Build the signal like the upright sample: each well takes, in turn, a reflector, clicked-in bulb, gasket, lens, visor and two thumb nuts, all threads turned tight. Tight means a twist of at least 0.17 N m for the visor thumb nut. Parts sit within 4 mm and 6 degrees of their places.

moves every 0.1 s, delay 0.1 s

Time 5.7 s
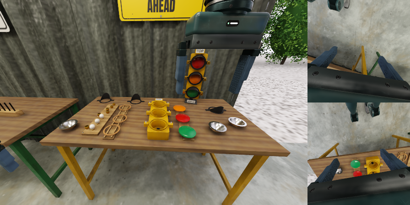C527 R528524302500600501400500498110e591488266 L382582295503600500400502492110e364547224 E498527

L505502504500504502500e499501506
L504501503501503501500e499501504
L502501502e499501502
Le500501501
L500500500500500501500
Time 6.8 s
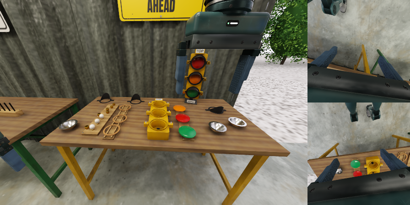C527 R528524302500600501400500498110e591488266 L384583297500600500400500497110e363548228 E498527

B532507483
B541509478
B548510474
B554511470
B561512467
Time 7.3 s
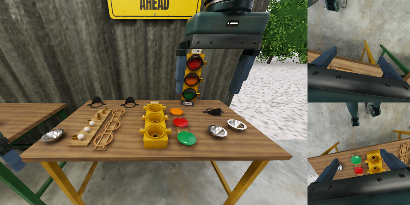C527 R528524302500600501400500498110e591488266 L384583297500600500400500497110e363548227 E498527

B564512465
B566512464
B566513464
B566513464
B563512466
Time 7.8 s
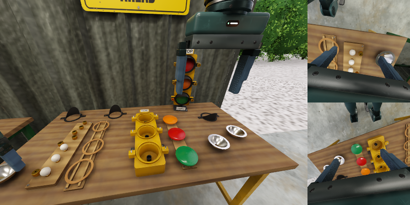C527 R528524302500600501400500498110e591488266 L384583297500600500400500497110e363548228 E498527

B558511468
B553511471
B545510475
B537508479
B528506485
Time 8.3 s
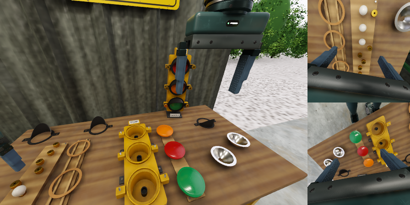C527 R528524302500600501400500498110e591488266 L384583297500600500400500497110e363548227 E498527

B518504490
B508502495
hold
hold
hold
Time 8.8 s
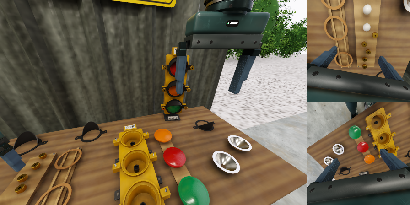C527 R528524302500600501400500498110e591488266 L384583297500600500400500497110e363548227 E498527

hold
hold
hold
hold
E504513
E510537
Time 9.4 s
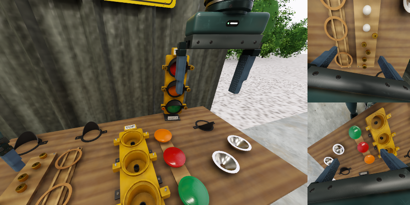C527 R528524302500600501400500498110e591488266 L384583297500600500400500497110e363548227 E498527

E516560
E518566
E514550
hold
hold
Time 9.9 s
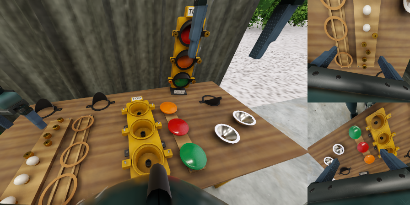C542 R534518301500600501400500505110e593483260 L389577306500600500400500504110e364542238 E502542

hold
hold
hold
hold
R508505499500504500500 L493503493
R518512498500510500500 L485506484
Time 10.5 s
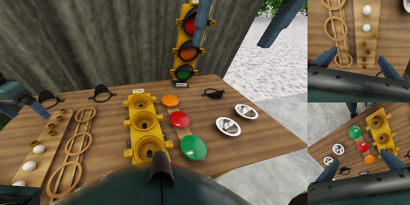C544 R535518301500600501400500507110e594482259 L390576307500600500400500506110e364541240 E503544

R530519497500516500500 L476510473
R538524497500520500500 L469513466
R542527496500522500500 L466514463
R543529497500523500500e534528486 L465515462e512503453
R543529497500524500500e534534489 L464516461e514504456
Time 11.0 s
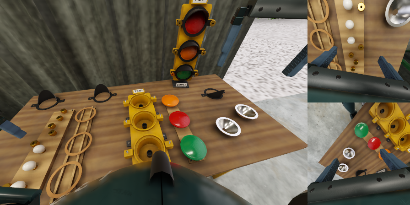C544 R553530299500600501408500540110e607490253 L375583291500600500400500506110e366541220 E503544

R543529497499524499500e532536489 L464516462
R544529496499523499500e529536485 L464516463500500500500
R543529496500523499500e527541485 L465517463
R543529496500523500500 L466519463
R543529497500523500500 L468520465
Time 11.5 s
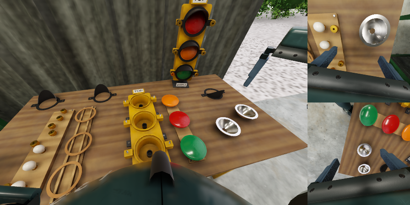C544 R576546297500600500435500576110e624510246 L355592270500600500400500506110e374543199 E503544

R542529497500523499500 L475519473
R542530497500523499500 L483516482
R542530497500522500500 L492509492
R542531497500522500500 L498503498
R541532497500522499500
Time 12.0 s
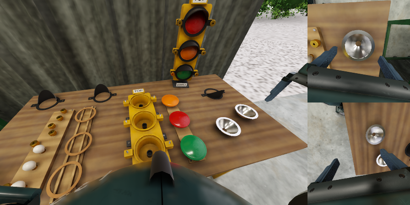C544 R599562295499600500473499596110e632532234 L345600260500600500400500506110e378543192 E503544

R538531497500520499500
R528525498500515499500
R518519499500510499500
R508510500
R502503500500501500500
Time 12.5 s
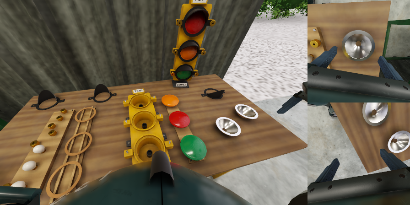C544 R615576294500600500502500600110e633546226 L345600260500600500400500506110e378543192 E503544

R500500500
hold
L500502500
L501512498501500500500
L502521496
L501522497e502509498
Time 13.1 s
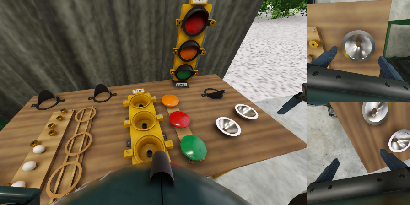C544 R615576294500600500502500600110e633546225 L345602259500600500400500506110e378544191 E503544

L500518500e500506500
L500510501e500503500
Le500501500
hold
L500500499500499500497
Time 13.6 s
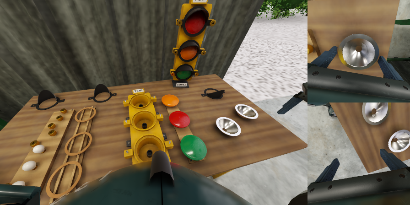C544 R615576294500600500502500600110e633546225 L346609259500600500400500506110e379546191 E503544

L500500500
L500500500500500500497
L500500500500501499497
L500500500500500499497
L500500500500500500497
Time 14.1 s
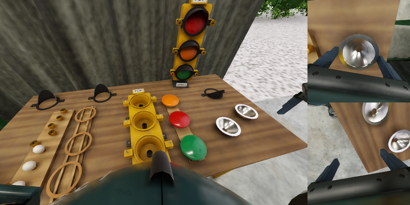C544 R615576294500600500502500600110e633546225 L346609259500600500400500506104e379546191 E503544

hold
L500500500500500500497
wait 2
L500490500
L503478501
L516471506
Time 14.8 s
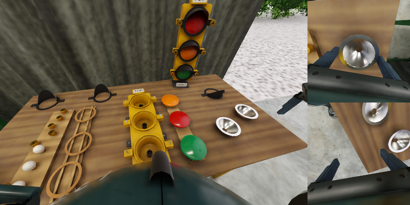C544 R615576294500600500502500600110e633546225 L346608259500600500400500505103e379545191 E503544

L530470512500501500500
L540475517500502500500e498498503
L546481520500502500500e495502508
L548486522
L548488523500502500500
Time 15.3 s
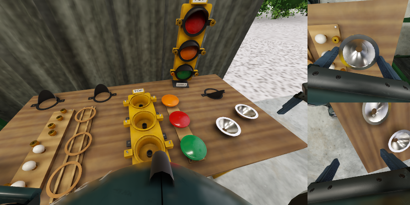C544 R615576294500600500502500600110e633546225 L362594266500600501400500507103e378544192 E503544

L548489524
L547490525499501499500e482500531
L547491526499502499500e479502539
L546492527e480501545
L546493528500502500500
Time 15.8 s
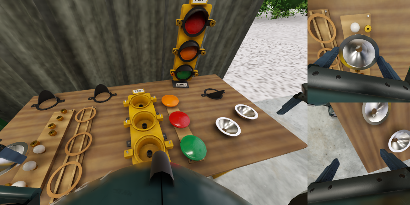C544 R615576294500600500502500600110e633547225 L388588279500600500401500510103e370543206 E503544

L546493529
L545494529500502499500
L544494530
L544495531500501500500
L544496532500502500500
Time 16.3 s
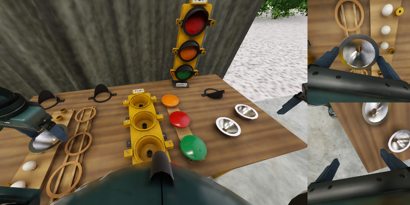C544 R615576294500600500502500600110e633546225 L413585295500600500401500513103e364541239 E503544

L543496533
L543496533501502500500e521497562
L543496534e526495558
L541497536500502500500
L541497537
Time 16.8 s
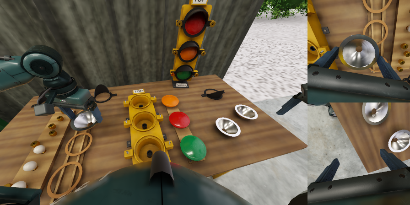C544 R615577294500600500502500600110e633547225 L437583312500600501401499516103e373541274 E503544

L540498537501502499500
L540499536
L539500537501502500500
L539501539500502500500
L537503540500502500500
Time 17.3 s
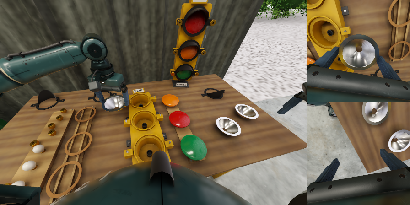C544 R615576294500600500502500600110e633546226 L460582332500600500402500519103e394539298 E503544

L536505540
L534508538501502499500e541499520
L526512530
L516513520
L507509511
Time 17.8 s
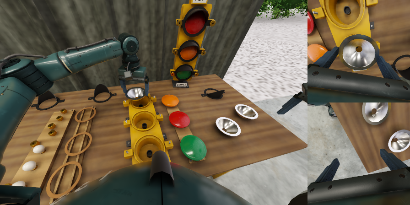C544 R615576294500600500502500600110e633546225 L479586351500600500403500522103e416540310 E503544

hold
hold
hold
hold
L501509501
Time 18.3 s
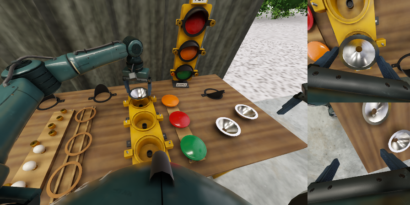C544 R615576294500600500502500600110e633546225 L481588354500600500403500522103e419541311 E503544

L501518501
L501522501
L500520501
L500517500
L500513500
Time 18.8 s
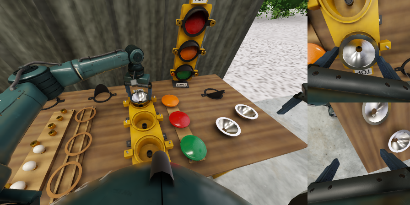C544 R615576294500600500502500600110e633546225 L481597354500600500403500522103e419545311 E503544

L500507500
L500502500500500500507
hold
hold
hold
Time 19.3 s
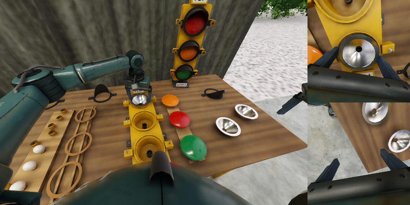C544 R615576294500600500502500600110e633546225 L481600354500600500403500522103e419547311 E503544

hold
hold
hold
hold
L500490500
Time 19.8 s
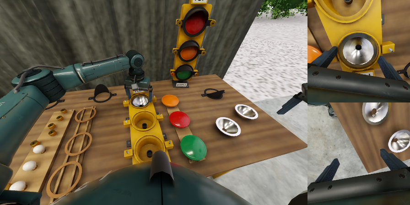C544 R615576294500600500502500600110e633546225 L481600354500600501403500522110e419547311 E503544

L497480498
L483478488500499500500e481488494
L466483478500498500460e463490486
L456489472500498500460e454495479
L453495469499498500460e453499474
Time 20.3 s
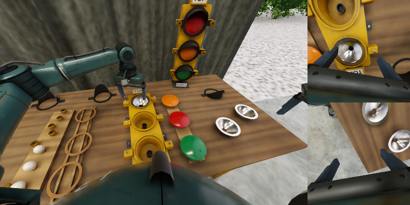C544 R615577294500600500502500600110e633546225 L471591348500600501402500521100e410543308 E503544

L452498469499498500460
L453500469499497500460
L452502468499497501500
L452502468500498501500
L453503469500498500500
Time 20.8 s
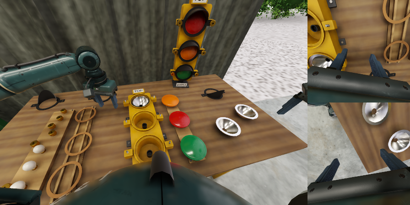C544 R615576294500600500502500600110e633546225 L445591332500600501401500516055e386543291 E503544

L452503469499497500500
L453504470499497500500
L453505469499498500500
L454505469500498500500
L453505470500497500500
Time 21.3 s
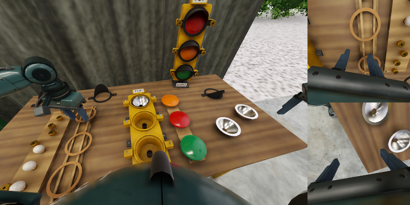C544 R615576294500600500502500600110e633546225 L419593315500600501401500512046e368544263 E503544

L453506470
L454507470499498501500
L454509470499497501500e499496446
L457510472500497500500e504497452
L465511478e505499463
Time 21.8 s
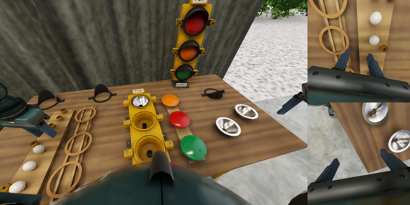C544 R615576294500600500502500600110e633546225 L393596299500600500400500507046e364541232 E503544

L476510485500499500500
L488506493
L496502498
hold
hold
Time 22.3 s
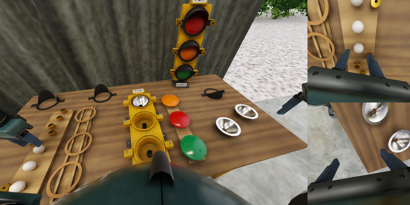C544 R615576294500600500502500600110e633546225 L384600293500600500400500506046e366540220 E503544

L501507498
L502513496
L501516497
L500516499
L500514500
